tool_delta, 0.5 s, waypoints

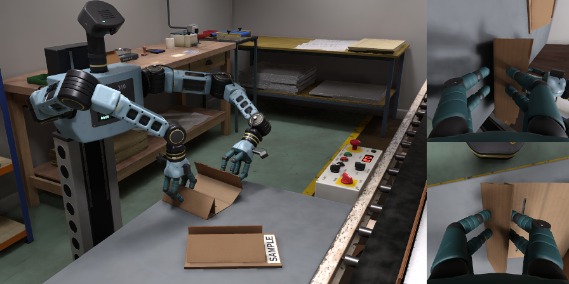R -120 676 1281, 5 100 5, 64 -7 76, 21, tips 19 -17 129, 19 19 131, -19 19 130, -19 -17 128. L 42 650 1367, -51 62 -59, -41 -78 -47, 26, tips 18 21 131, 19 -22 131, -19 -22 131, -19 21 131. Base. Camera 708, -1 36 93, 100 2 0

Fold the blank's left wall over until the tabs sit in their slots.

R499501509499501500485t500509497i500482493m500484494r500514496 L501530532493500500501t501501500i500500500m500500500r500501500 B500500500
